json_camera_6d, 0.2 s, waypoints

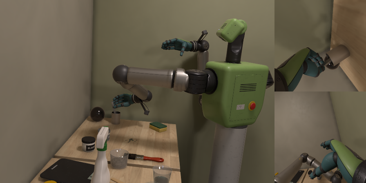R 199 -237 1588, -58 52 -63, -79 -55 28, 96, tips 15 -12 123, 21 106 124, 4 106 125, -13 107 122, -28 104 102. L -140 93 1770, -94 32 -9, 12 9 -99, 5, tips 17 -35 124, 23 -56 125, 4 -55 125, -12 -53 121, -28 -53 110. Camera 607, 6 -97 -23
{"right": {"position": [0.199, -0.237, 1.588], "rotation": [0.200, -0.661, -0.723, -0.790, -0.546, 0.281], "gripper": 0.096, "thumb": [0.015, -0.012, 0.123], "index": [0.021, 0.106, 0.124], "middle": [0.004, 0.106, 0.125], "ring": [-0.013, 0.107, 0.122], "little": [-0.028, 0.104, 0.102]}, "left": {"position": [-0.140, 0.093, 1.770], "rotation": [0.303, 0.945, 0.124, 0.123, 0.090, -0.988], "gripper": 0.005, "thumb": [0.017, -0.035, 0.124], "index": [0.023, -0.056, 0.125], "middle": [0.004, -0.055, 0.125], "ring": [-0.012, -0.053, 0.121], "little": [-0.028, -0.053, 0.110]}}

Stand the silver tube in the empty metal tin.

{"right": {"position": [0.199, -0.237, 1.588], "rotation": [0.200, -0.661, -0.723, -0.790, -0.545, 0.281], "gripper": 0.096, "thumb": [0.015, -0.012, 0.123], "index": [0.021, 0.106, 0.124], "middle": [0.004, 0.106, 0.125], "ring": [-0.013, 0.107, 0.122], "little": [-0.028, 0.104, 0.102]}, "left": {"position": [-0.140, 0.093, 1.770], "rotation": [0.304, 0.945, 0.123, 0.122, 0.089, -0.988], "gripper": 0.005, "thumb": [0.016, -0.034, 0.124], "index": [0.023, -0.057, 0.125], "middle": [0.004, -0.056, 0.125], "ring": [-0.012, -0.054, 0.121], "little": [-0.028, -0.054, 0.110]}}
